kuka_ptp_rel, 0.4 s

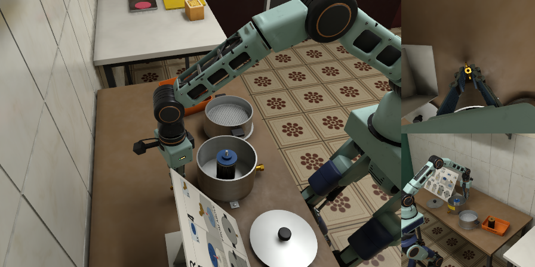R joints 9 50 0 75 0 54 -21, 630 -89 61, 1 0 -100, 21 -98 0, 17. Torso joints 338. Camera 701 436 761, -19 -69 -70, -96 29 -3

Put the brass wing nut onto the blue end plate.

PTP_REL {A1 2.59, A2 -11.27, A3 2.94, A4 5.81, A5 -2.14, A6 5.53, A7 -11.41}
GRIP(8.0)
